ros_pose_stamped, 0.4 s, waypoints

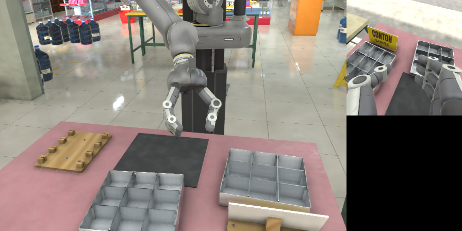R 638 -37 981, 70 15 -70, 20 -98 0, 63, tips 0 -44 176, 30 43 178, 0 42 178, -30 42 178. Camera 1329 -22 1350, -89 -9 -44, -8 100 -4
pose: {position: {x: 0.6383, y: -0.0372, z: 0.9813}, orientation: {x: -0.916, y: -0.093, z: -0.388, w: 0.041}}
gripper: {position: 0.0631}
thumb: {thumb_x: 0.0000, thumb_y: -0.0443, thumb_z: 0.1756}
index: {index_x: 0.0303, index_y: 0.0428, index_z: 0.1783}
middle: {middle_x: 0.0000, middle_y: 0.0420, middle_z: 0.1779}
ring: {ring_x: -0.0303, ring_y: 0.0419, ring_z: 0.1777}

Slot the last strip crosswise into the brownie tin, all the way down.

finished: true
